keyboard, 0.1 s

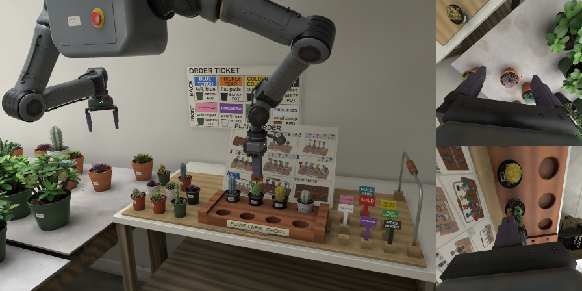R 122 422 1112, 0 100 0, -36 0 -93, 1. L -488 295 1379, 0 100 0, -92 0 -40, 94. Base. Camera 567, -1 27 96, 100 3 0

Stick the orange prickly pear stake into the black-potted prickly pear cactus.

R> z10
